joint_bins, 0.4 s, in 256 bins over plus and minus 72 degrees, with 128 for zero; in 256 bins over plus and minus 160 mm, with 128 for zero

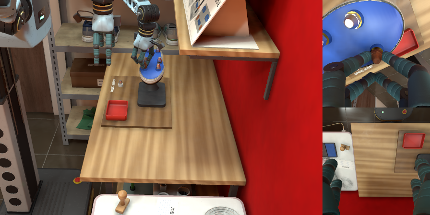R joints -18 137 32 128 -50 68 141, 359 -200 418, 0 0 -100, 0 100 0, 112, tips 19 -66 131, 19 66 131, -19 66 131, -19 -66 131. L joints 81 23 -93 84 -95 90 -61, 474 81 237, -11 8 -99, -55 -84 -1, 12, tips 18 14 131, 19 -14 131, -19 -7 128, -19 5 128. Torso joints 814. Base. Camera 495 -1264 940, 4 82 -57, 100 -2 5

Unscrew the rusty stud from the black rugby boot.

128 128 128 128 128 128 128 255 128 128 128 128 128 128 128 128 128 128 128 128 124 131 134 129 129 122 213 0 128 128 128 128 128 128 128 128 128 128 128 128 128 128 128 128
